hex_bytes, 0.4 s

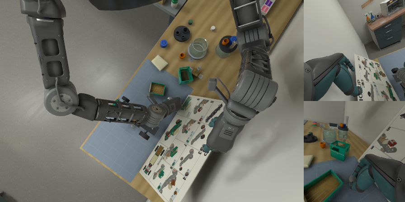R 97 1023 184, -7 94 34, 98 0 19, 10, tips 15 29 124, 15 63 125, 7 44 71, -10 40 62. L 173 634 4, 0 100 0, 32 0 95, 35, tips 15 -12 124, 15 -81 125, 7 -44 74, -10 -40 66. Base. Camera 1040, 1 99 17, 100 -1 0

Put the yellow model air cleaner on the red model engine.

8F265151E87F7D56BCFFF8017BA8197F48468218018017DE8008077DE800800800800800800A12800800800800800800800800800800800800800800800
